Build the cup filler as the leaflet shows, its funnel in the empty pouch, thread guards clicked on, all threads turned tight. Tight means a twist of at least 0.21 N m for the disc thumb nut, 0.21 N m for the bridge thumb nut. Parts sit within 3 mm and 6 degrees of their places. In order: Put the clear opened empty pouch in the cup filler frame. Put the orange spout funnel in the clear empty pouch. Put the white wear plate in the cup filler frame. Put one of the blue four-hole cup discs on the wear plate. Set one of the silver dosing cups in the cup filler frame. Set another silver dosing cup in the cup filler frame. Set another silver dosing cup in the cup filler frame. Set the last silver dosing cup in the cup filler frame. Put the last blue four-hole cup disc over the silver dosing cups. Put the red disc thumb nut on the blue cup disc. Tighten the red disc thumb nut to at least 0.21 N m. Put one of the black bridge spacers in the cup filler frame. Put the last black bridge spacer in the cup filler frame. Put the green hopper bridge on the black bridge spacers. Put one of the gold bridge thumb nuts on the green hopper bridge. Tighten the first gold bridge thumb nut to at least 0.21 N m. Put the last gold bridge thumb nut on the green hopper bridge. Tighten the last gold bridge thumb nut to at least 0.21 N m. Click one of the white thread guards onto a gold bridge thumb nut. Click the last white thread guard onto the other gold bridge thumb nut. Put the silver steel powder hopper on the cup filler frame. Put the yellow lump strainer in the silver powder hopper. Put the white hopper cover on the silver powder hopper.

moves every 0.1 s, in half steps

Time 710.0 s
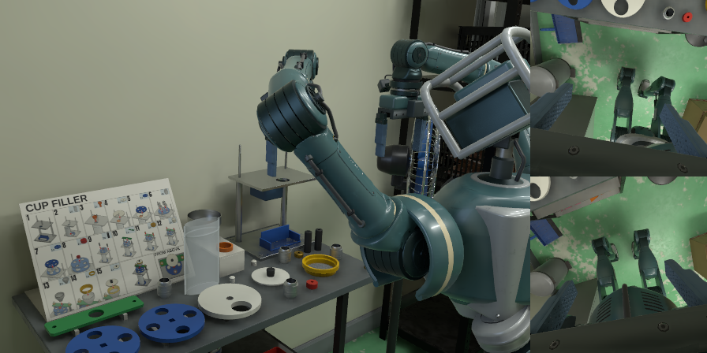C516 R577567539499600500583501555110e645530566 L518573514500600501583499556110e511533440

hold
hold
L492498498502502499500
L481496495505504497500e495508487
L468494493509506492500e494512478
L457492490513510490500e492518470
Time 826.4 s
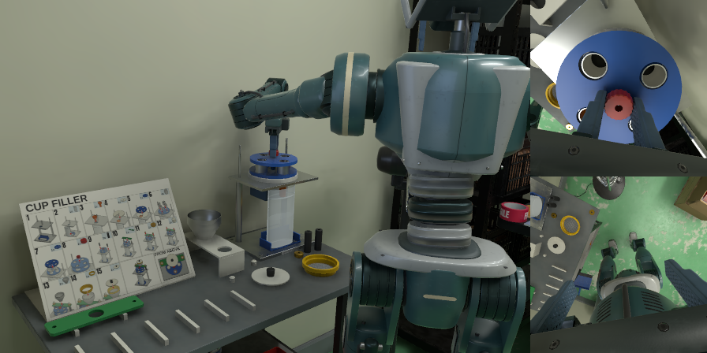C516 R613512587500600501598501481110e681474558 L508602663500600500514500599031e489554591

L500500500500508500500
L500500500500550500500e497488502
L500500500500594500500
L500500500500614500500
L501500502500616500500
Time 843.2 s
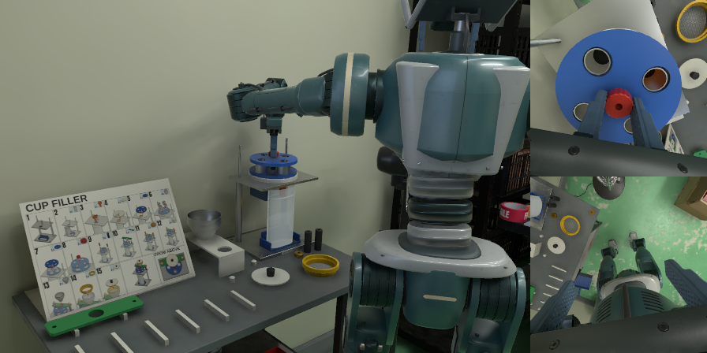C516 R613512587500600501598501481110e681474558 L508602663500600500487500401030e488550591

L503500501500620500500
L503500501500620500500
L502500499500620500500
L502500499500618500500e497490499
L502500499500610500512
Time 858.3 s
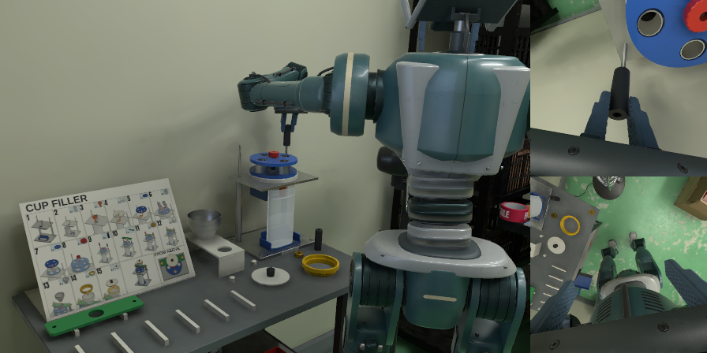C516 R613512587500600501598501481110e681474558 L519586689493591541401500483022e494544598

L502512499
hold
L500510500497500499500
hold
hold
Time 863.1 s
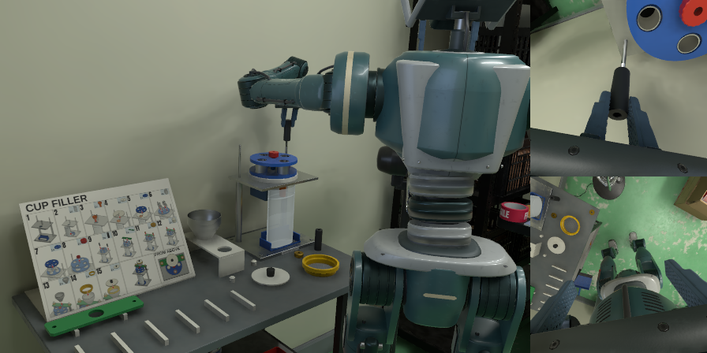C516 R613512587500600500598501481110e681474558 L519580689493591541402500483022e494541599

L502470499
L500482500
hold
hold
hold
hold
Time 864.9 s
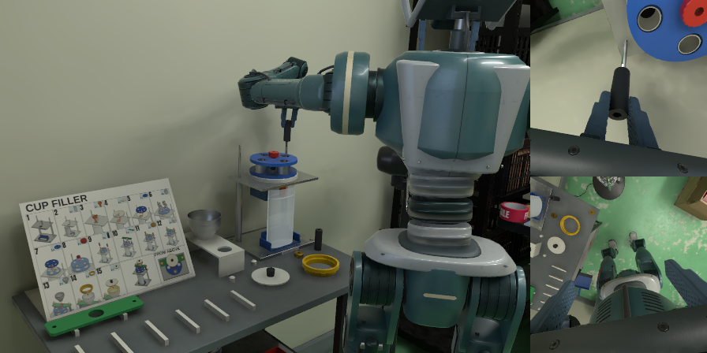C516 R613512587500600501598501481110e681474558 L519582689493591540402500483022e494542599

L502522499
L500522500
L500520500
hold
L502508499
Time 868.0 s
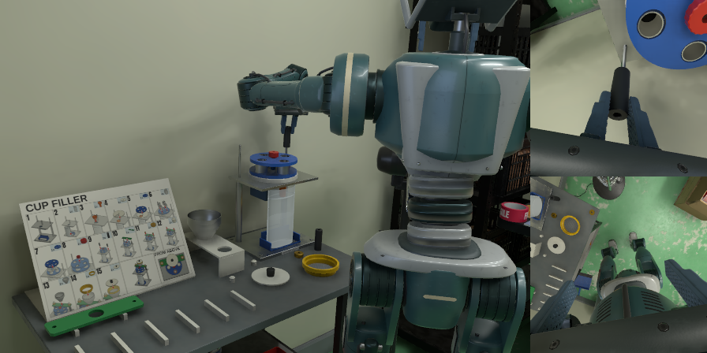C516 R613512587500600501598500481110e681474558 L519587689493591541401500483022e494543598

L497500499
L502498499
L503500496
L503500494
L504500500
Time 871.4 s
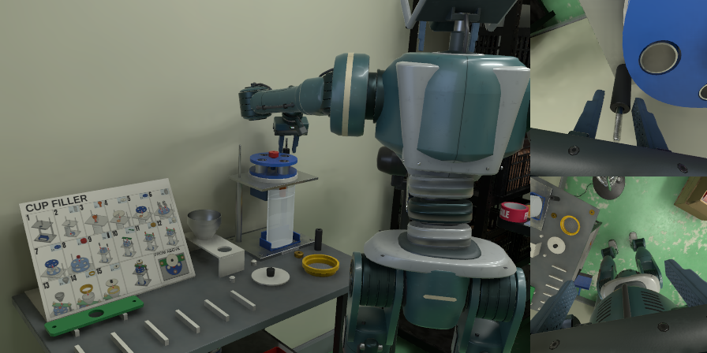C516 R613512587500600500598501481110e681474558 L520602689493591541401501483036e495550597

L502438499
L502434499
L504444495
L512460489500496500506
L528488473500490500500
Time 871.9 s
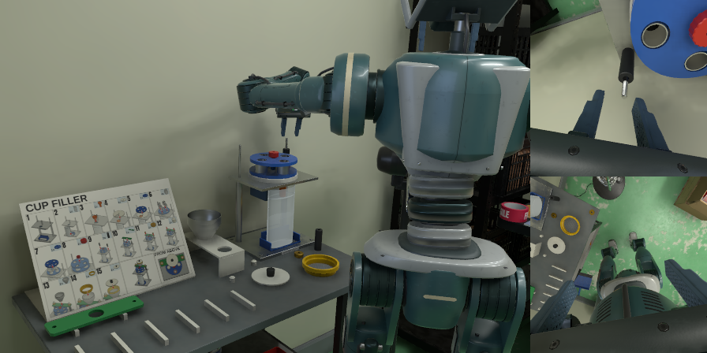C516 R613512587500600501598501481110e681474558 L522588687493591541402501481041e493545598

L544514457500484500500e491498492
L561534441500478500500
L573542429500472500500
L575552426497468499500
L572560428499466498500
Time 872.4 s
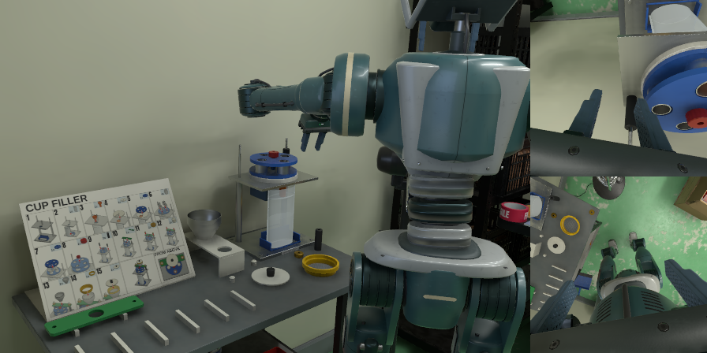C516 R613512587500600500598501481110e681474558 L540599670483591538409501458042e494548597

L561576433500466500500
L552592438500468500500
L536604450499470498500
L520610459499472498500
L510618465499474498500
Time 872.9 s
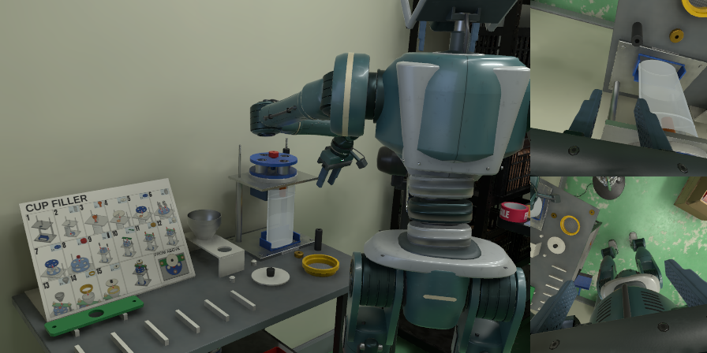C516 R613512587500600501598501481110e681474558 L550626655473591531425501434042e502561599

L506618469500478500500
L502606476500482500500
L500594479500488500500
L498570485500494500500
L500544491500496500500
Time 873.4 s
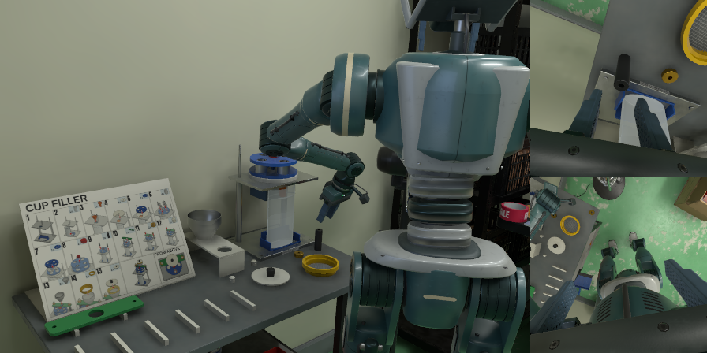C516 R613512587500600501598501481110e681474558 L550651650469591528434500425042e508573597

L500522496
hold
hold
hold
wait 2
L496516505e504498503
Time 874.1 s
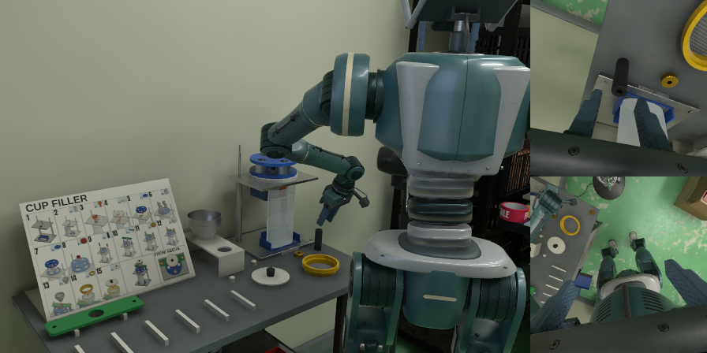C516 R613512587500600501598501481110e681474558 L550653649469591527435500424042e509575596

L489534509
L487544510
L487546510
L489538509
L492526507
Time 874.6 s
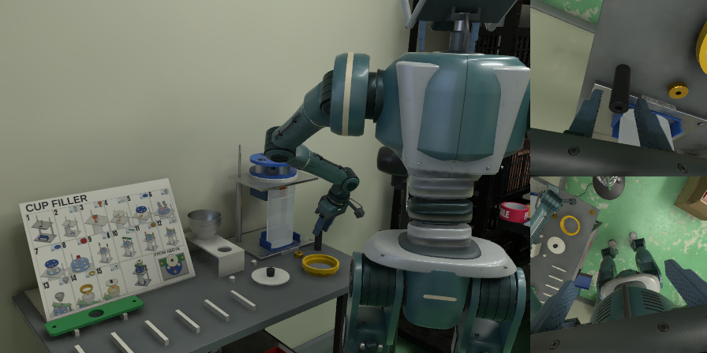C516 R613512587500600501598501481110e681474558 L547663652469591527435500424042e512578596

L495514503
L498504501
hold
L501500502500500500494
hold
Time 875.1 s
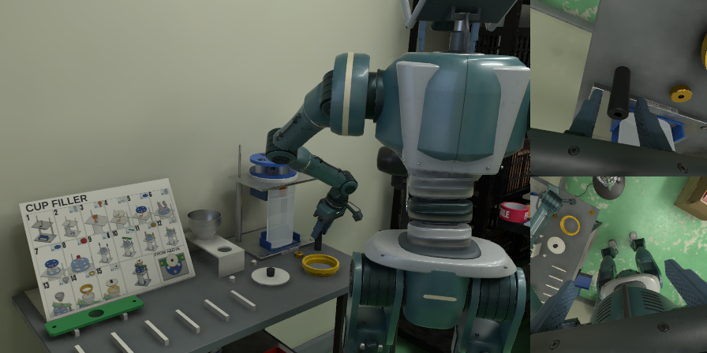C516 R613512587500600501598501481110e681474558 L547665652469591527435500424037e513578596

L500498500500500500494
L500498500500500500494
L500500500
L500500500500500500494
hold
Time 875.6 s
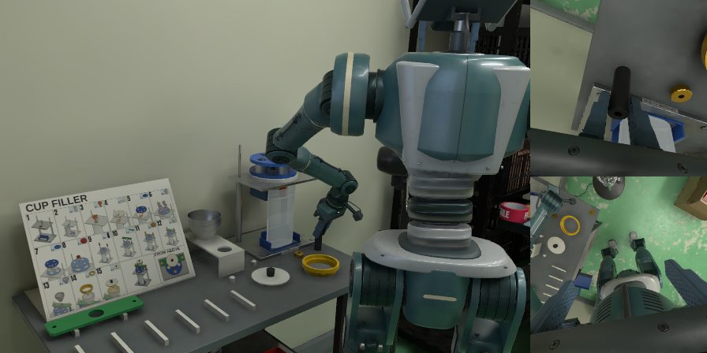C516 R613512587500600501598501481110e681474558 L547665652469591527435500424024e513578596

L500500500500500500494
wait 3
L500500500500500500494
hold
hold
L503482498
L506464494
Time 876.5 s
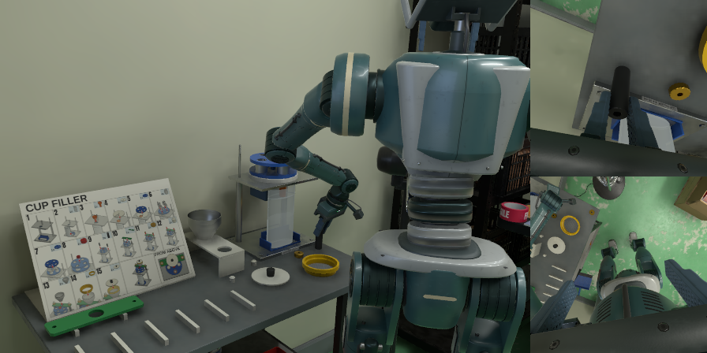C516 R613512587500600500598501481110e681474558 L547663652469591527435500424022e512578596

L508454491
L512454489
L514450488
L512444484
L504428482497502499500
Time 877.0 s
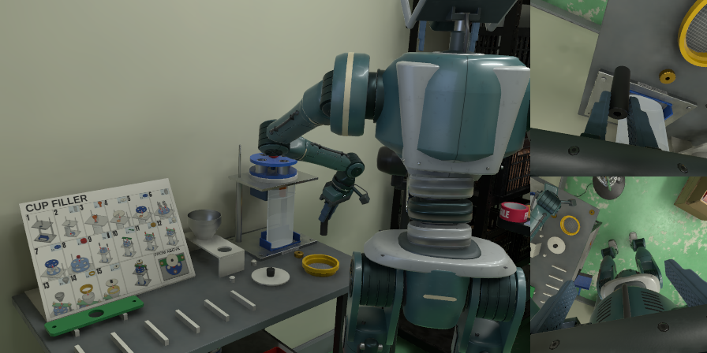C516 R613512587500600500598501481110e681474558 L550648648469591527434500425022e508573597

L491410480
L479394480500504500500
L470388480500506500500
L462388482500506500500e448440486
L458388487500506500500
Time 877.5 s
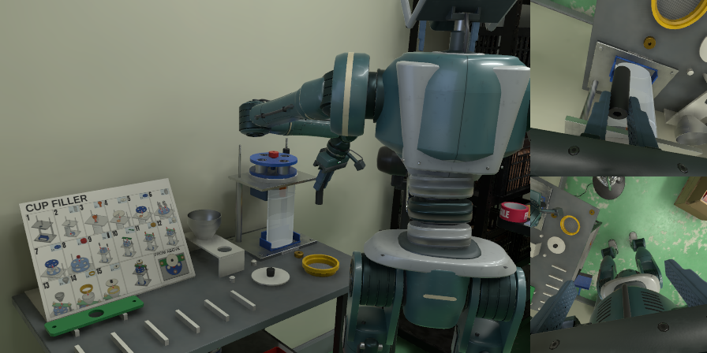C516 R613512587500600500598501481110e681474558 L543619643471591529431501428022e494560594

L453392490498506501500
L448392493498506501500
L440394499500506500500
L432400506501504502500
L425410513500504500500
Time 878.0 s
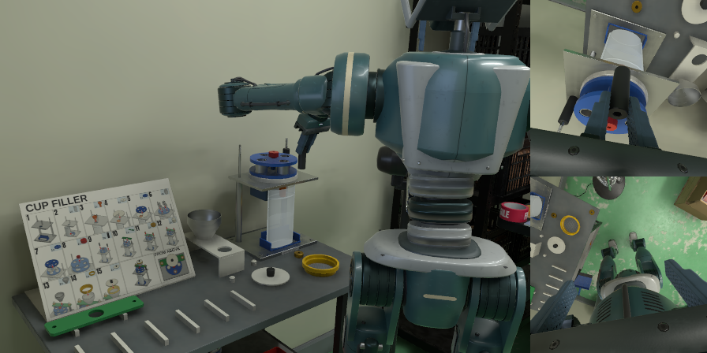C516 R613512587500600500598501481110e681474558 L527590643473591530427501432022e482546585

L414420519500506500500
L402436525
L394450532501504502500
L393468538500504500500
L394482539500504500500
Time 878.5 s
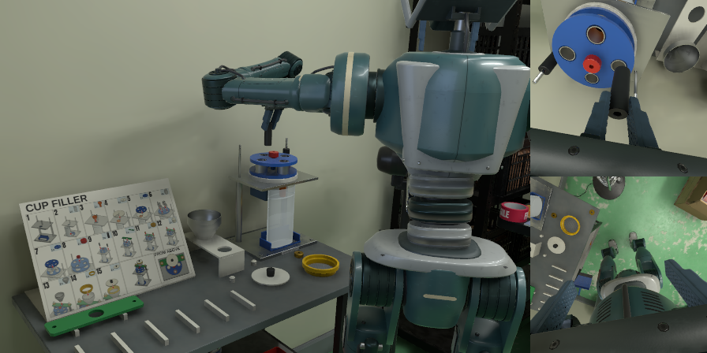C516 R613512587499600501598501481110e681474558 L499576651475592531424501435022e473539572

L397492537
L409498533501502502500
L434502526
L457504517
L480504509
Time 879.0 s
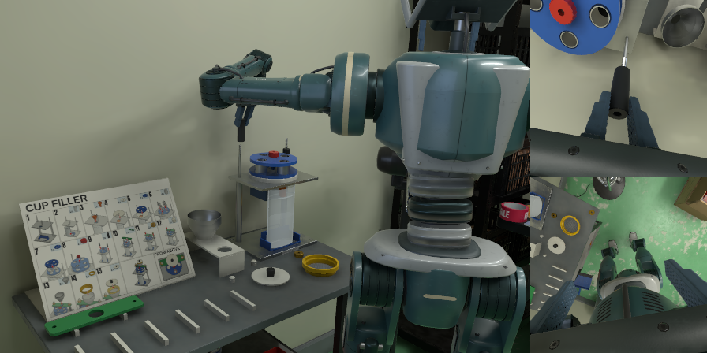C516 R613512587500600501598501481110e681474558 L480576657475591532423501436022e472538569

L495502503
hold
hold
L502508499
L503516498501500502500
L502518499
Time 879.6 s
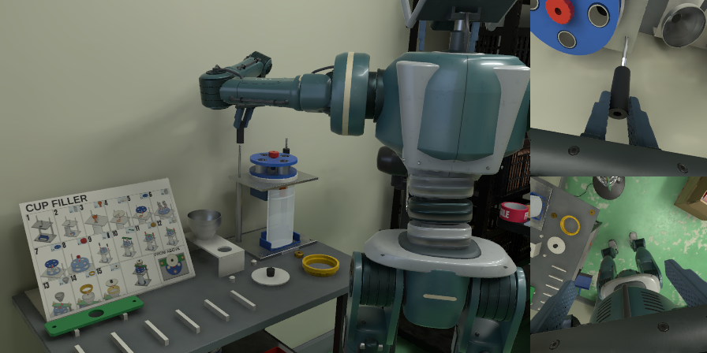C516 R613512587500600501598501481110e681474558 L480578657474591532423500436022e472539569

L500516500
L500510500
L500504500
hold
hold
L500508500
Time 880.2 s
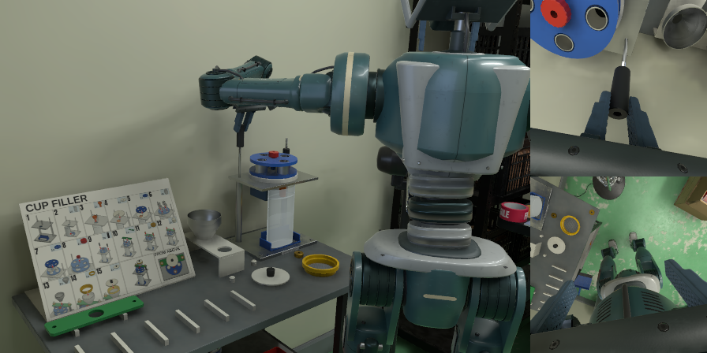C516 R613512587500600501598501481110e681474558 L480580657474591532423500436022e472539569

L500518500
L500524500
L500522500
L500522500
L502520499
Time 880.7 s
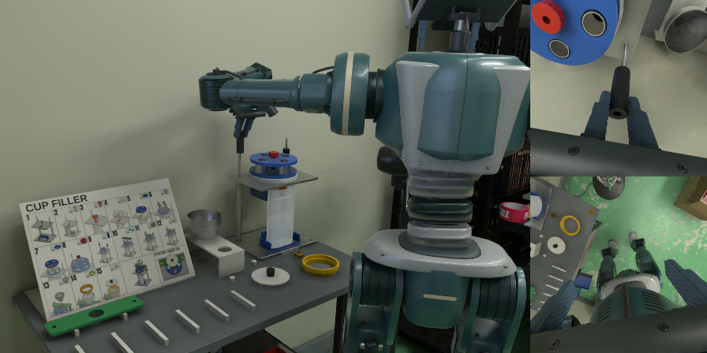C516 R613512587500600501598501481110e681474558 L480586658474591532423500436022e471540569

L502512499
hold
hold
hold
hold
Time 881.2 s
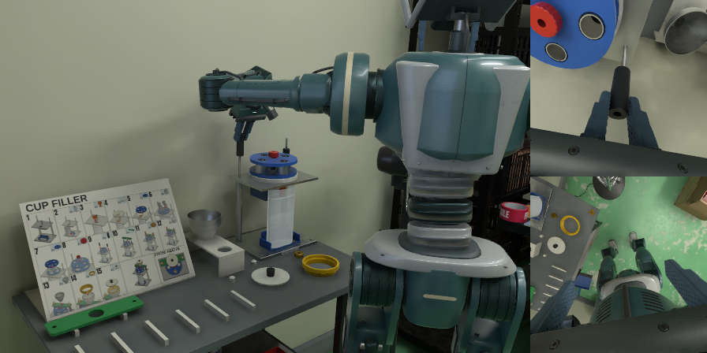C516 R613512587500600500598501481110e681474558 L480587658473591532423500436022e471540569

hold
L500516500
L500532500
L502548499
L502558499
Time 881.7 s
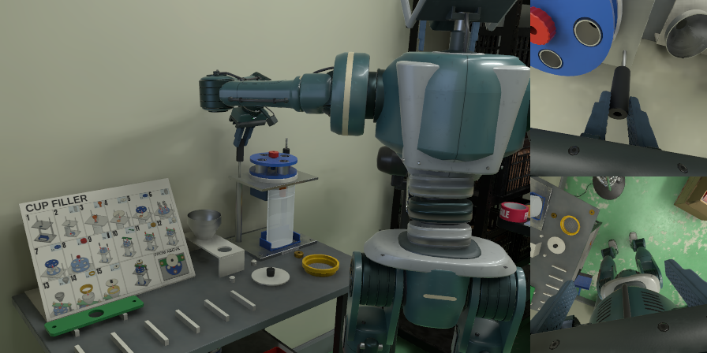C516 R613512587500600501598501481110e681474558 L480594658473591532423500436022e472541569

L502558499
L502550499
L502536499
L503524501
L503512501
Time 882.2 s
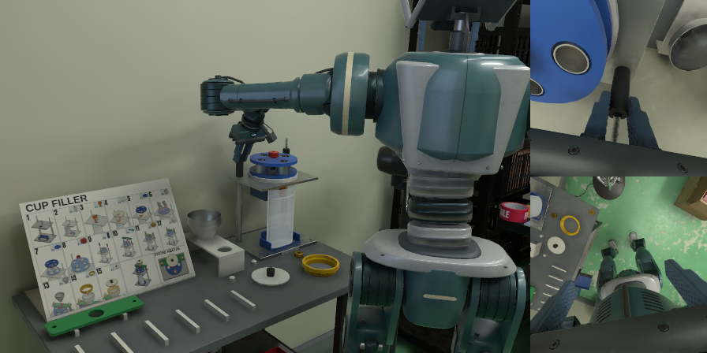C516 R613512587500600501598501481110e681474558 L480605658473591532423500436022e472543569

hold
hold
L502500499500500500514
hold
hold
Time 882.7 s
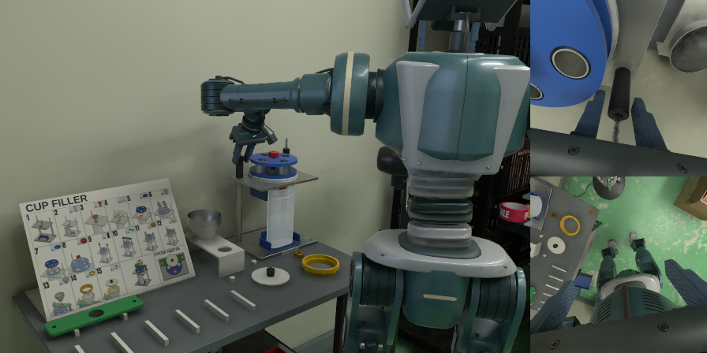C516 R613512587500600501598501481110e681474558 L481606658473591532423500436036e472543570

hold
hold
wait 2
L501482502
L501462502
L502444499
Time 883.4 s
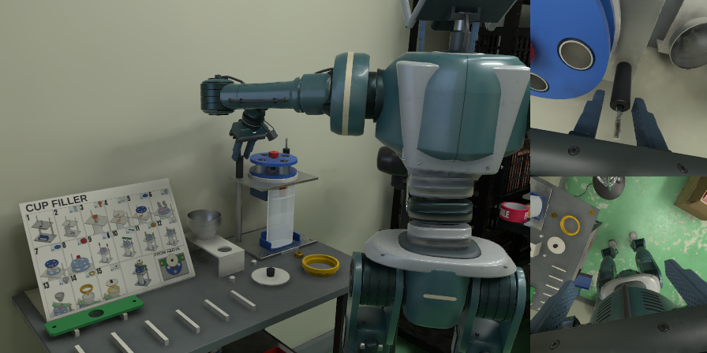C516 R613512587500600501598501481110e681474558 L481602658473591532423500436036e472543569

L500430500
L498424501e496482497
L498426501e498482501
L499442498
L499462498
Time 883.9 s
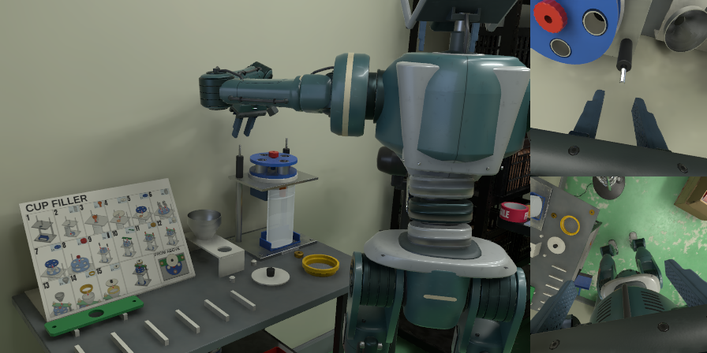C516 R613512587500600501598501481110e681475558 L481583658473591532423500436036e471539569

L500480500
hold
hold
hold
B497502500
B489509500
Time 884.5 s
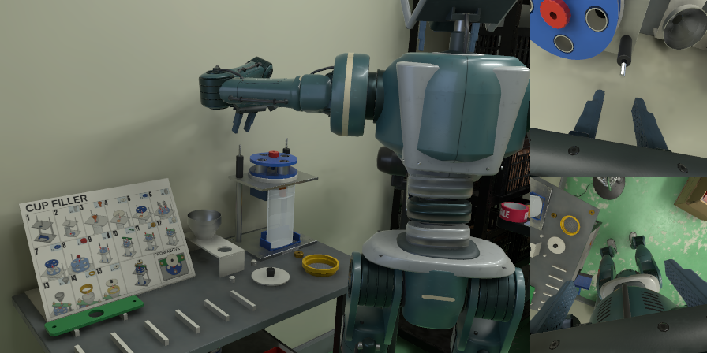C516 R613512586499600500598501481110e680474558 L480581657473591532423500436036e471539569

L497500499 B480518500
B473523501
B472523501
B478518500
B489510500
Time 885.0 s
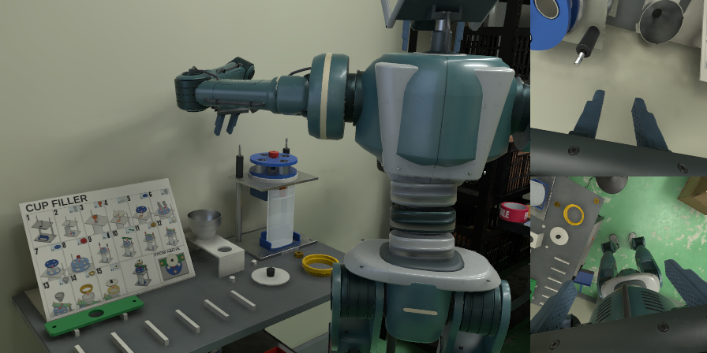C516 R599512575500600501598500482110e668474548 L467581646474591532424501436036e458539558

hold
hold
hold
hold
hold
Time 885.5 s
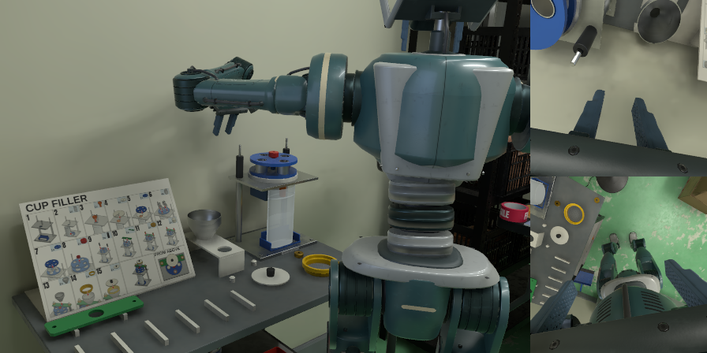C516 R599512575500600501598501482110e667475547 L467581646473591532423500436036e458539558

hold
hold
hold
L495488482500500500536
L487476461
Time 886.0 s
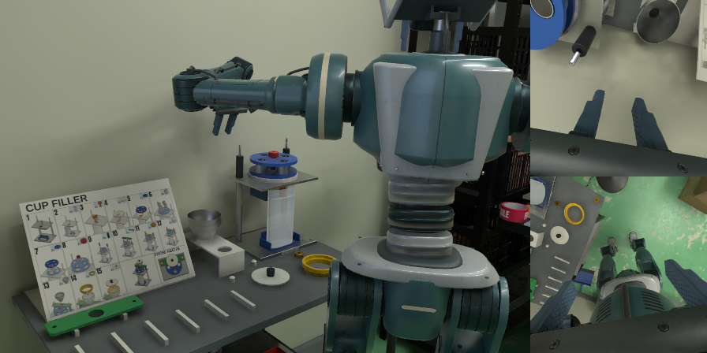C516 R599512576500600500598501482110e667475547 L466580645473591532424500436036e457538556

L476462438500498500500
L467452417499496498500
L458450404499494498500
L451454397497492499500
L443462390496490497500
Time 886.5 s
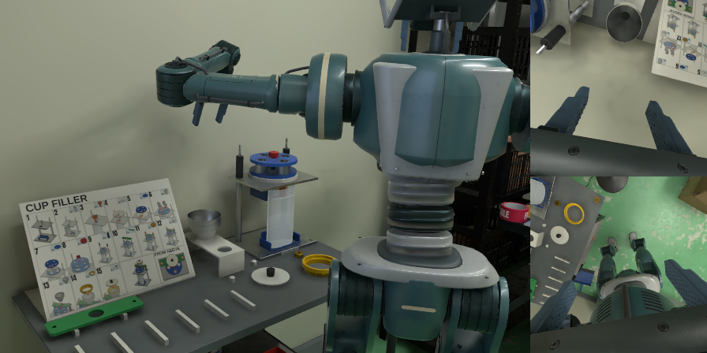C516 R599512575500600500598501482110e667475547 L456568622472591530426500432072e452532534

L439470392496488497500e500484394
L432480391496484497500e507494395
L428492393495482496500
L426502397494480494500
L422512397494476494500
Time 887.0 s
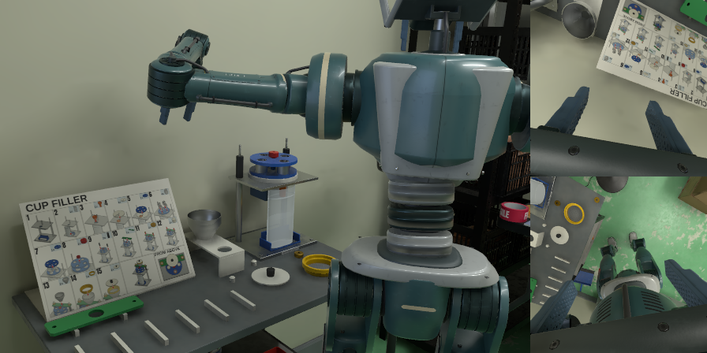C516 R599512575500600500598501482110e667474547 L438563593472593523438501422072e455529506

L422524402494474494500e523500432
L419536405496470493500e522508442
L419548410496468493500
L425558416496466493500
L428570421495462491500
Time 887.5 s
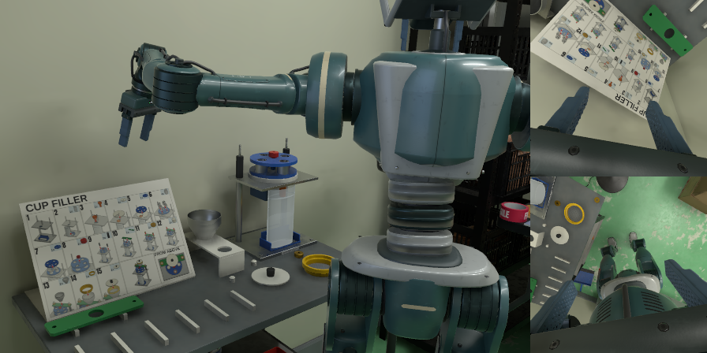C516 R599512575500600501598501482110e667474547 L416575567473596512462501407072e460529492

L432578428495460491500
L439588436497458490500e496524505
L446598441499456489500e492530511
L455606449499456489500e489530518
L463610454500454488500e489536525
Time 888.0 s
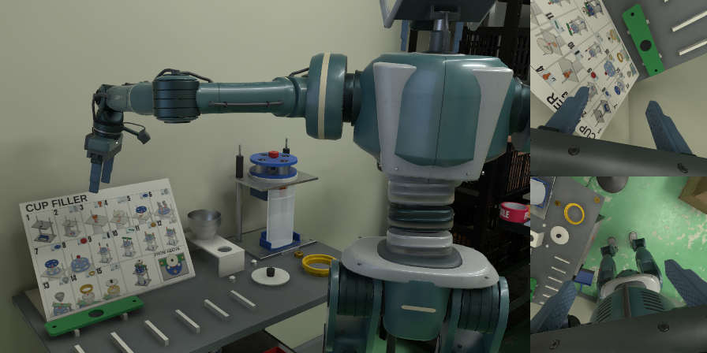C516 R599512575499600501598501482110e667475547 L400600549481598500502500400072e459535493

L473614460502454487500e487542530
L482618464502456487500e492546530
L496620472503458489500e493552532
L508622477502458492500
L519620480504462491500
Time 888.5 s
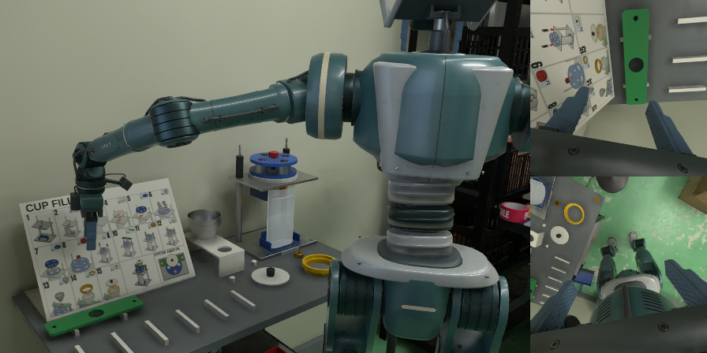C516 R599512575500600501598501482110e667474547 L397633540493600497543500410072e457549501

L527618483505466493500e513574515
L534608488504472495500e525588504
L539592492503478496500e534588499
L534568495503486496500e531568498
L523544496501492497500e523544501
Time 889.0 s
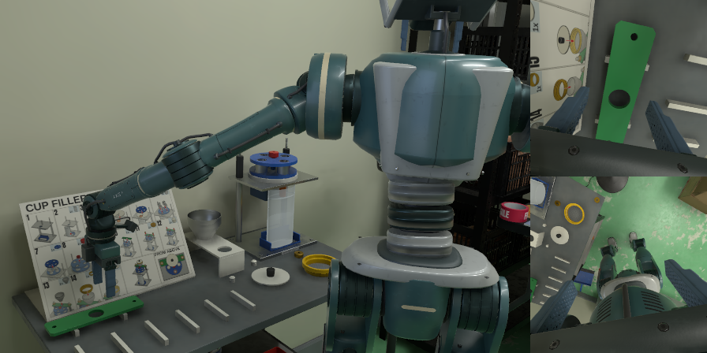C516 R599512575500600501598501482110e667474547 L406660537499600500563500423072e464570504

L512520498e513524499
L504506500e505506497
hold
hold
hold
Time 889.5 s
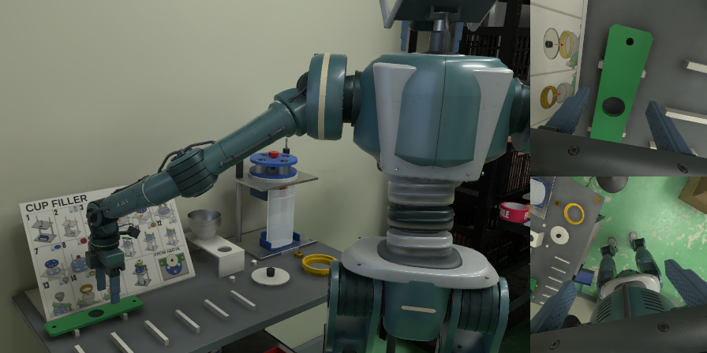C516 R599512575500600501598501482110e667475547 L407663536500600499564500423072e465573503

hold
L498514501e507516512
L498530501e513532523
L500540500e515538531
L502540499e513534532
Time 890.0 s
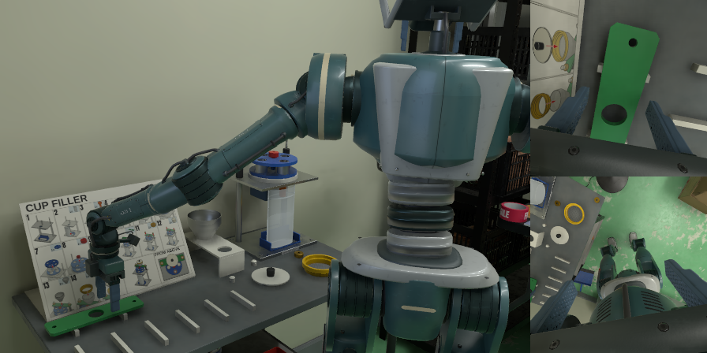C516 R599512575500600501598501482110e667475547 L407670536500600499564499423072e467579508

L502534499e511526528
L500526500e507518524
L500514500e503508514
L500504500
hold
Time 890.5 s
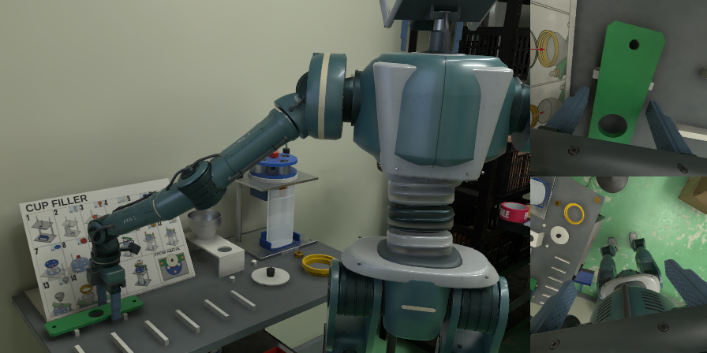C516 R599512575500600501598501482110e667474547 L408674536500600499564499423072e469583513

L500500500500498500460
L500500500500498500460
L500500500500500500460
L500500500500500500460
L500500500500500500490
